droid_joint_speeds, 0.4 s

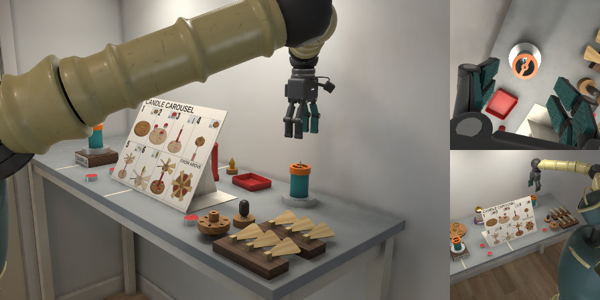R joints 122 46 52 80 113 81 120, 855 -414 1070, 0 -2 -100, -100 9 -1, 80. Torso joints 634. Camera -296 -882 1317, 82 52 -24, 53 -85 0

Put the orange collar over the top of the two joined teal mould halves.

done
